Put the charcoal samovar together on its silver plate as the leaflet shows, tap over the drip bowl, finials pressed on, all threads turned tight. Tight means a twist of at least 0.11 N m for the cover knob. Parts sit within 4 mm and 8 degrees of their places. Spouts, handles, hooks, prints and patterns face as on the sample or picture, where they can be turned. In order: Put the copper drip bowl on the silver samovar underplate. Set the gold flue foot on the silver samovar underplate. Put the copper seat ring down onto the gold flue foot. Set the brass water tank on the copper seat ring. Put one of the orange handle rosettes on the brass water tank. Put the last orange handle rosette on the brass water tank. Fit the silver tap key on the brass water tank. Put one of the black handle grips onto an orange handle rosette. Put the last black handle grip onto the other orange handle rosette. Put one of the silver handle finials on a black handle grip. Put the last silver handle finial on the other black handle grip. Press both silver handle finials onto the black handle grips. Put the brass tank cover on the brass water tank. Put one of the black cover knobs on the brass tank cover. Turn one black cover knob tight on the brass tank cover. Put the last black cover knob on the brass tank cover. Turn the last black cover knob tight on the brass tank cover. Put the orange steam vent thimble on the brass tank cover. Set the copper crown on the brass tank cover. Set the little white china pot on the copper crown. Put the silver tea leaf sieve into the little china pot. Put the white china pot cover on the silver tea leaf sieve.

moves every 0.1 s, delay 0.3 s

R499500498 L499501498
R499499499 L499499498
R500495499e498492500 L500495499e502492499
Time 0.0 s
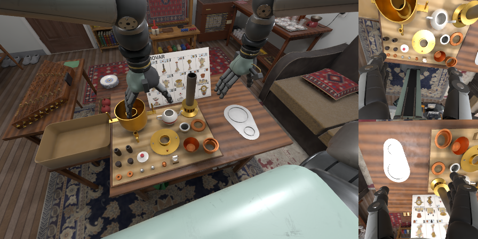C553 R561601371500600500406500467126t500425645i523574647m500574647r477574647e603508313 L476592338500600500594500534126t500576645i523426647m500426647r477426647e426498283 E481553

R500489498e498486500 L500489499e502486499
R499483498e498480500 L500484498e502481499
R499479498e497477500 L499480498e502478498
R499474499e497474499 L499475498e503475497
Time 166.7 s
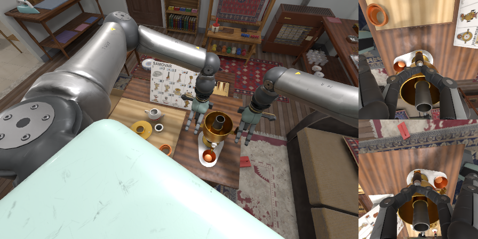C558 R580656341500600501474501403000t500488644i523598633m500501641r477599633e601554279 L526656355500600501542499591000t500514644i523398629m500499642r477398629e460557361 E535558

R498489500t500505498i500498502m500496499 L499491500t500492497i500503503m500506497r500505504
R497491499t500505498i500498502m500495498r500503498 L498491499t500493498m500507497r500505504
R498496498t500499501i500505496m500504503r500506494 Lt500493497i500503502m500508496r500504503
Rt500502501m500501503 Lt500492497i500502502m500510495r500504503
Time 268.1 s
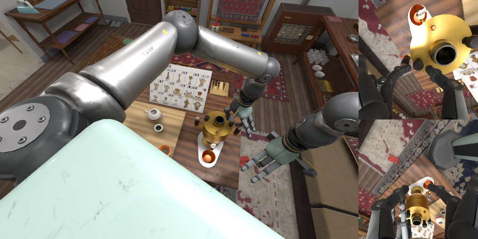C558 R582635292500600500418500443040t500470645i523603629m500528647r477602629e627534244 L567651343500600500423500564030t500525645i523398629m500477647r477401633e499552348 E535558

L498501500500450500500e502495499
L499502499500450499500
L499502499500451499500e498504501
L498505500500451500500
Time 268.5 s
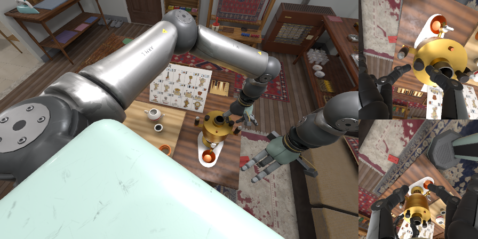C558 R582634292500600500418500443040t500470645i523603629m500528647r477602629e627533244 L567651343500600500400500493030t500525645i523398629m500477647r477401633e499552348 E535558

L499505501500456500500
L498506500500463500500
L498504500500475500500
L499502500500489500500
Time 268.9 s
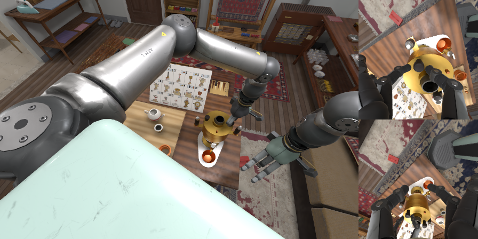C558 R582634292500600500418500443040t500470645i523603629m500528647r477602629e627533244 L567652343500600500433500426030t500525645i523398629m500477647r477401633e498555348 E535558

hold
L499501499
hold
hold
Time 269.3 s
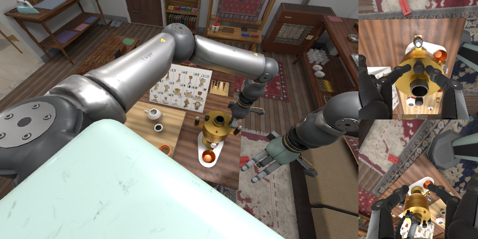C558 R582634292500600500418500443040t500470645i523603629m500528647r477602629e627533244 L567653343499600500466500406030t500525645i523398629m500477647r477401633e498559348 E535558

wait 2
Lt500496500m500503500
Lt500495500m500505500
Lt500495500
Lt500498500m500505500
Lt500501500m500505500
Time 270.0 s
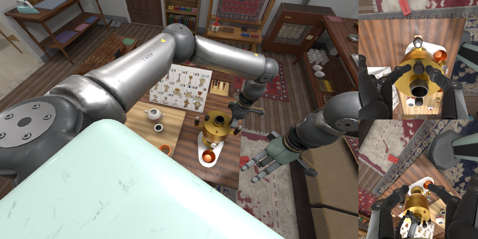C558 R582634292500600500418500443040t500470645i523603629m500528647r477602629e627533244 L567654343499600500466500406027t500523645i523398629m500478647r477401633e498559348 E535558

Lt500498499m500501499
Lt500493498i500502502m500508497r500497498
Lt500488496i500504504m500514494r500501500
Lt500485495i500506505m500518493r500504503
Li500506505r500506505
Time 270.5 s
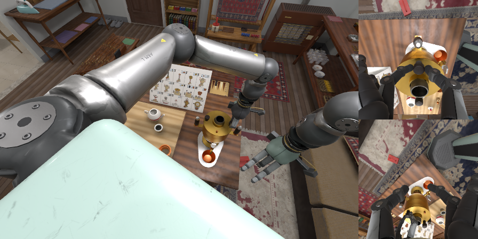C558 R582634292500600500418500443040t500470645i523603629m500528647r477602629e627533244 L567653343500600500466500406022t500522645i523398629m500482647r477401633e498559348 E535558

L498500500500506499500i500506505m500518493r500506505
L498500500500519500500i500506505r500507505e502489499
L499500500500532500500i500507505
L499501500500541500500i500506504r500504502
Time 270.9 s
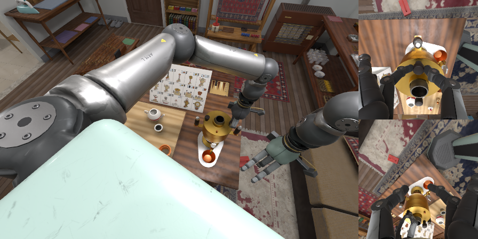C558 R582634292500600500418500443040t500470645i523603629m500528647r477602629e627533244 L567654343500600500465500407019t500520645i523404634m500483646r477405635e498559348 E535558

L498500500500548500500r500504503e505482498
L498500499500550500500i500504503r500505503
L498501500500550500500
L498501500500550500500r500501500
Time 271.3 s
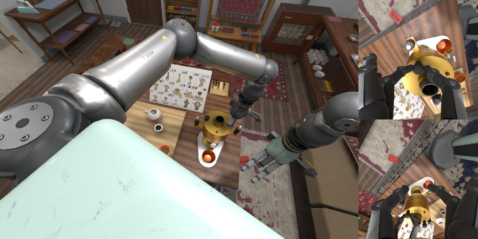C558 R582634292500600500418500443040t500470645i523603629m500528647r477602629e627533244 L567654343500600500423500436019t500520645i523411640m500483646r477412640e499556348 E535558

L498501499500550500500i500499499r500501500e505481497
L498501499500549500500r500502501
L498501499500550500500r500504502
L498500500500549500500e506481494
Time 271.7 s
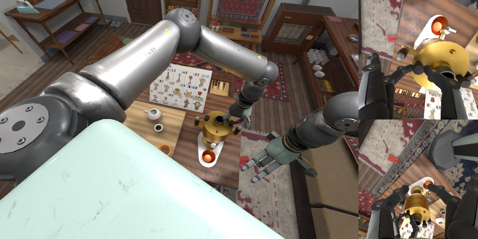C558 R582634292500600500418500443040t500470645i523603629m500528647r477602629e627533244 L567654343500600500400500507019t500520645i523414642m500483646r477416642e500550347 E535558

L498501500500551500500
L498501500500550500500
L498500500500550500500r500502501e504491496
L498501500500550500500e501498499
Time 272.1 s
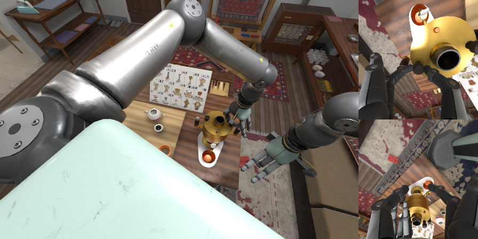C558 R582634292500600500418500443040t500470645i523603629m500528647r477602629e627533244 L567654343500600500432500573019t500520645i523416643m500483646r477419644e502544345 E535558

L498501500500550500500e499496500
L498501500500550500500e500494499
L498501500500551500500e502496498
L498501501500549500500e501498499
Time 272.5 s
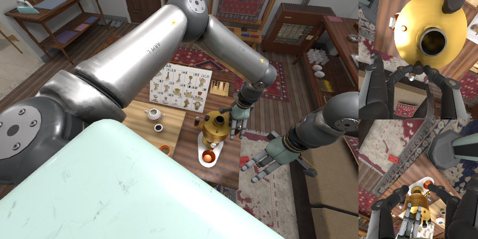C558 R582634292500600500418500443040t500470645i523603629m500528647r477602629e627533244 L567654343500600500501500600019t500520645i523416643m500483646r477420645e503541344 E535558

L498501501500545500500e501498499
L498501500500538500500
L498501500500525500500e502496498
L499501500500511500500
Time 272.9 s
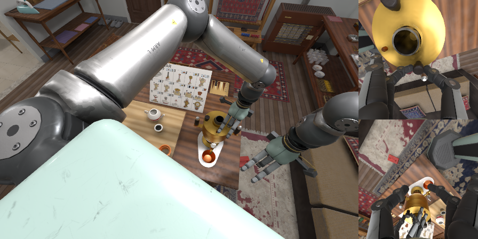C558 R582634292500600500418500443040t500470645i523603629m500528647r477602629e627533244 L567654343500600500569500573019t500520645i523416643m500483646r477421645e503541344 E535558

hold
hold
Lt500491497i500496498m500514495
Lt500497499i500499499m500505499
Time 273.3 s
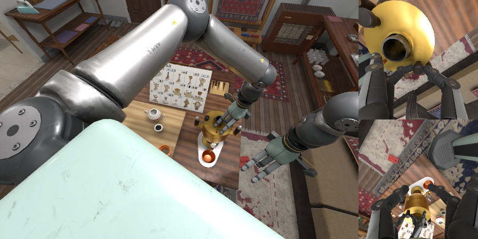C558 R582634292500600500418500443040t500470645i523603629m500528647r477602629e627533244 L567654343499600500588500548019t500520645i523416643m500483646r477421645e504541344 E535558

Lt500501500i500501500m500499500
L498501500i500501501
Lt500501500
Lt500501500m500499500
Lt500503500i500497499m500497500r500496498
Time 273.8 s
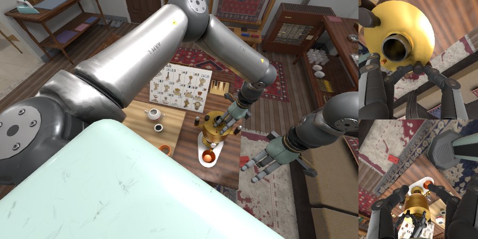C558 R582634292500600500418500443040t500470645i523603629m500528647r477602629e627533244 L567654343499600500587500548021t500521645i523416643m500481647r477421645e504541344 E535558

Lt500504500m500496500
hold
Lt500501500i500493495r500490494
L499500500500498499500i500488491r500487492
L499498500500488499500i500490493r500487491
L499496499500475500500r500489492
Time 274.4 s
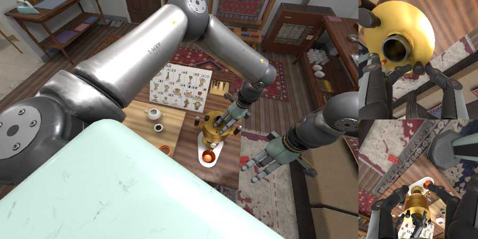C558 R582634292500600500418500443040t500470645i523603629m500528647r477602629e627533244 L567654343499600500587500548029t500525645i523414642m500478646r477418643e504541344 E535558

L499496499500463500500i500490492r500492493
L499496499500455500500
L499497500500451500500i500496496r500498498
L499499500500451500500i500497497r500496496
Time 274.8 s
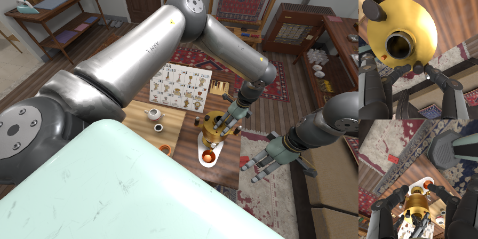C558 R582634292500600500418500443040t500470645i523603629m500528647r477602629e627533244 L567653343500600500576500565030t500525645i523405636m500477646r477403634e502542345 E535558

L500500499500452500500i500497497r500496496
L500501499500452500500e499506502
L499501500500451500500
L499500500500452500500e500501501
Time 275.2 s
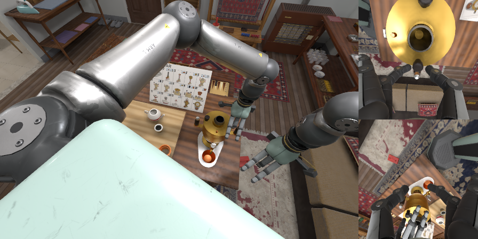C558 R582634292500600500418500443040t500470645i523603629m500528647r477602629e627533244 L567651343500600500515500599030t500525645i523401632m500477646r477401632e500548347 E535558

L499501500500451500500i500496496e501500499
L499501500500451500500r500496496e502496500
L499501499500451500500e502497499
L499500499500451500500e502495500
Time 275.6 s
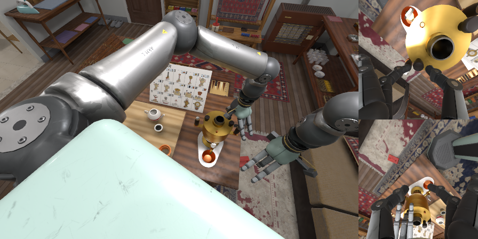C558 R582634292500600500418500443040t500470645i523603629m500528647r477602629e627533244 L567651343500600500444500583030t500525645i523400631m500477646r477402633e499552348 E535558

L499501499500451500500e502497499
L499500500501451500500r500496496e503493499
L498501500500452500500
Re501496496 L498501500500451499500e500499500
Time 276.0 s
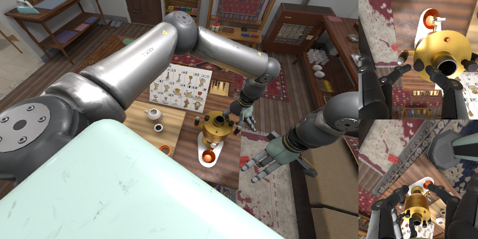C558 R582634292500600500418500443040t500470645i523603629m500528647r477602629e627533244 L567652343500600500403500523030t500525645i523400631m500477646r477402633e499552348 E535558

L498504501500452499500e500498501
L499505500500453500500r500496496e502504499
L499506499500458500500e500508499
L499505500500468500500
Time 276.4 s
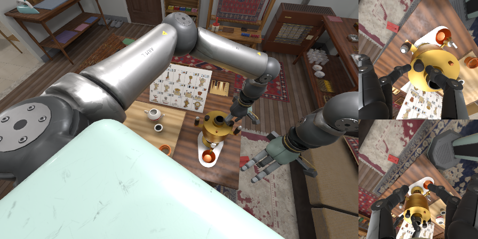C558 R582634292500600500418500443040t500470645i523603629m500528647r477602629e627533244 L567652343500600500413500450030t500525645i523400631m500477646r477402633e499552348 E535558

L498503500500483500500
Lr500496496
hold
hold
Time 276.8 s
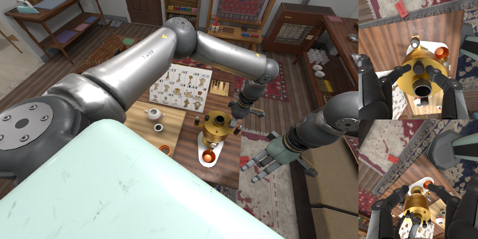C558 R582634292500600500418500443040t500470645i523603629m500528647r477602629e627533244 L567653343500600500457500410030t500525645i523400631m500477646r477402634e499556348 E535558

L499501500
Lr500496497
hold
hold
Lt500496500i500497498m500503500r500496496
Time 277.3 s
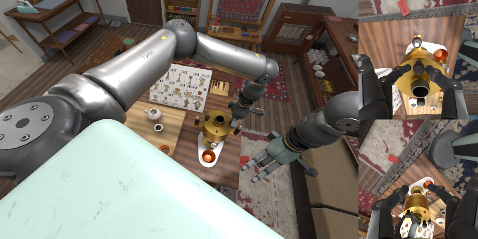C558 R582634292500600500418500443040t500470645i523603629m500528647r477602629e627533244 L567653343499600500461500408030t500525645i523400631m500477646r477403634e498556348 E535558

Lt500495500m500505500
Lt500495500
Lt500498500m500505500
Lt500501500m500505500
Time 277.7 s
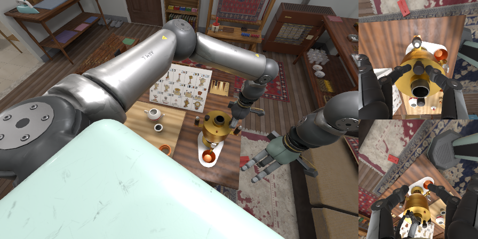C558 R582634292500600500418500443040t500470645i523603629m500528647r477602629e627533244 L567653343499600500461500408027t500523645i523399630m500478646r477400632e499556348 E535558

Lt500497499m500504499
Lt500491497i500504503m500510496r500498499
Lt500486495i500506505m500516493r500502501
L499500500500507499500t500485495i500506505m500518492r500505504
L499500500500519499500i500506505r500506505
L498500500500532500500i500506505r500507505
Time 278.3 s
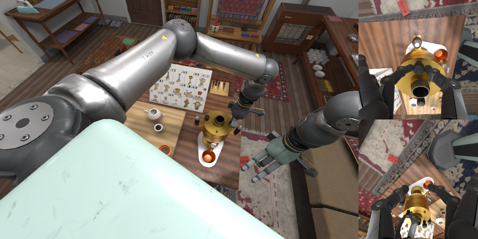C558 R582634292500600500418500443040t500470645i523603629m500528647r477602629e627533244 L567653343499600500461500408021t500521645i523398630m500483647r477401633e499556348 E535558

L498500500500543500500i500507505r500507505e505483498
L498500500500548500500i500507504
L498500500500551500500i500507504r500505503
L498500500500551500500i500507504m500519492r500503502e505482497
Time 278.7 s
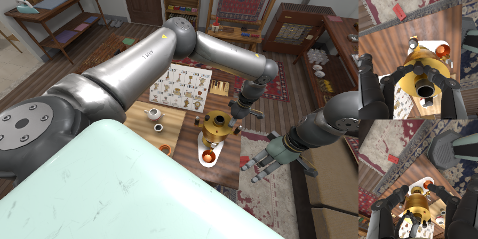C558 R582634292500600500418500443040t500470645i523603629m500528647r477602629e627533244 L567654343500600500438500422019t500520645i523406636m500483646r477407637e499555348 E535558

L498501500500551500500i500507504
L498500500500550500500i500507503r500502501
L498500500500551500500e508481493
L498501500500550500500i500504502r500501500
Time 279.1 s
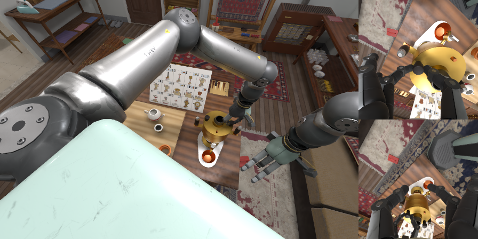C558 R582634292500600500418500443040t500470645i523603629m500528647r477602629e627533244 L567654343500600500401500486019t500520645i523414641m500483646r477413641e500549347 E535558

L498500500500550500500i500502501r500502501
L499500500500550500500e505489495
L499501501500550500500r500503502e502496498
L499500501500550500500e499496500
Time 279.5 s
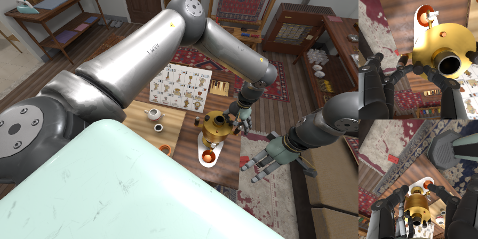C558 R582634292500600500418500443040t500470645i523603629m500528647r477602629e627533244 L567654343500600500419500559019t500519645i523421644m500483646r477415642e503543345 E535558

L498500500500551500500e500494499
L498501500500551500500r500500499e501497499
L499501500500550500500
L499501500500545500500e500494499
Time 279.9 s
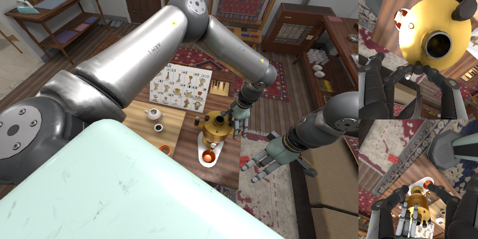C558 R582634292500600500418500443040t500470645i523603629m500528647r477602629e627533244 L567654343500600500483500598019t500520645i523423645m500483646r477418644e504542344 E535558

L498500500500539500500r500503501
L499501500500525500500e498498501
L499501500500511499500
hold
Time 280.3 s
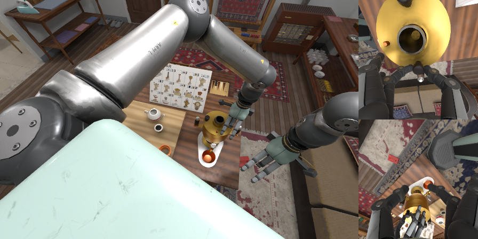C558 R582634292500600500418500443040t500470645i523603629m500528647r477602629e627533244 L567654343500600500554500584019t500519645i523423645m500483646r477418643e504541344 E535558

hold
hold
hold
hold
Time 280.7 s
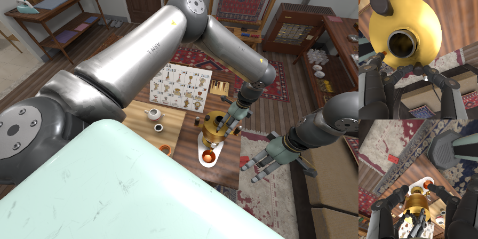C558 R582634292500600500418500443040t500470645i523603629m500528647r477602629e627533244 L567654343500600500572500570018t500519645i523423645m500483646r477421644e503542344 E535558

hold
L499501501500499500500
L499501502500498500500
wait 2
Lt500491497m500514495
L499502501t500497499m500505498
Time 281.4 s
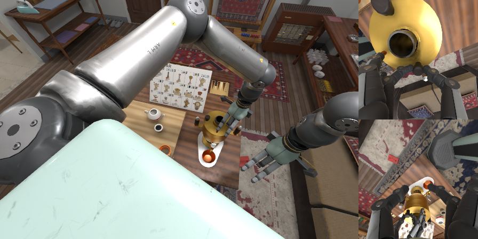C558 R582634292500600500418500443040t500470645i523603629m500528647r477602629e627533244 L567654344500600500570500571018t500519645i523423645m500483646r477421644e503542345 E535558

Lt500501500m500500501
Lm500501500
Lt500501500m500500499
L499500500t500502500m500500499
L498494500t500504500m500498499
L497486499t500507500i500492496m500494500r500492496
L492474499500498500500t500510500i500484491m500491500r500484491
L485467498500496500500t500510500i500483490m500491500r500484490
